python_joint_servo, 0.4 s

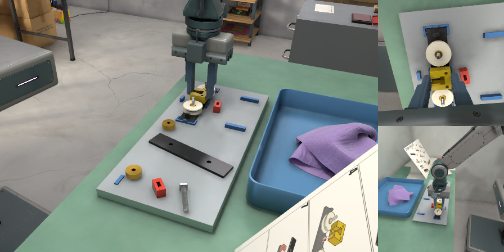R joints -45 42 -21 95 20 46 96, 535 274 51, 1 0 -100, 99 16 1, 31. Torso joints 481. Camera 844 -314 394, -41 73 -55, 86 51 3
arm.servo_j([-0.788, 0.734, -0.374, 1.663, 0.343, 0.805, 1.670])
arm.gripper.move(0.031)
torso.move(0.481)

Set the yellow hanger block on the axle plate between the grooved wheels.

arm.servo_j([-0.783, 0.747, -0.368, 1.665, 0.349, 0.790, 1.665])
arm.gripper.move(0.020)
